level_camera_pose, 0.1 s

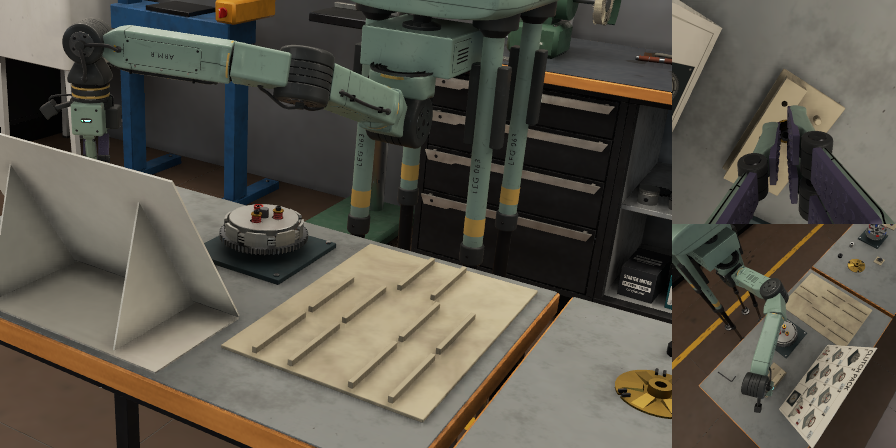R -395 553 1486, 0 100 0, -3 0 100, 5. Base. Camera 655, 2 38 92, 100 -5 0
R401638621500600500497500600005 B500500500

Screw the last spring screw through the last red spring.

R411633621500600500464500593000
